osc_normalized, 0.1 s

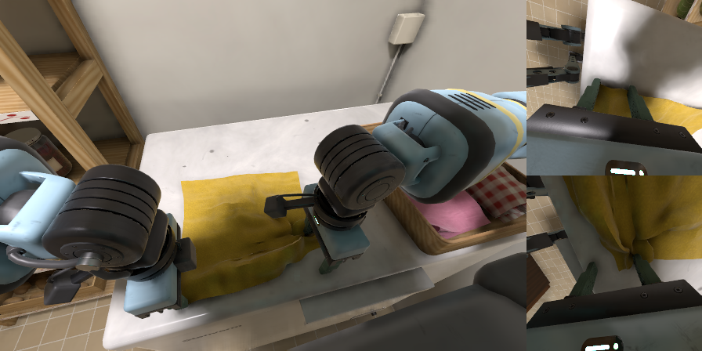R 343 -158 15, 0 1 -100, 100 -2 0, 64. L 347 83 15, 0 0 -100, 100 0 0, 49. Base. Camera 212 -21 390, 65 -18 -74, -26 -96 0

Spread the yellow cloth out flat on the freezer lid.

[-0.005, 0.000, 0.000, 0.000, 0.000, 0.000, -0.16, -0.003, 0.003, 0.000, 0.000, 0.000, 0.000, 0.11, 0.000, 0.000, 0.000]
